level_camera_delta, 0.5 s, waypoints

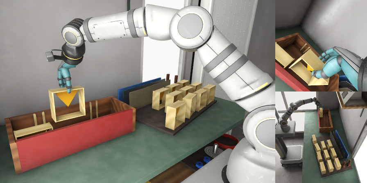R -247 186 618, 0 100 0, -62 0 79, 38, tips 13 13 105, 20 64 106, 5 64 105. Base. Camera 428, 1 30 95, 100 -2 0

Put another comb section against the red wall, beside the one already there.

R497555495500500500486t501507499i500495499m500497499 B500500500
